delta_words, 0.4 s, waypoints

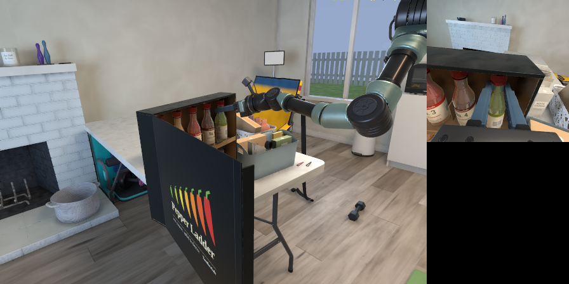R 17 212 1002, -75 24 62, 63 0 77, 23. Camera 1271, -1 33 95, 100 5 0

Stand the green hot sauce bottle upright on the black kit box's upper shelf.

R left 2 down 1 away 1 tipnear 1 tipright 1 close 23
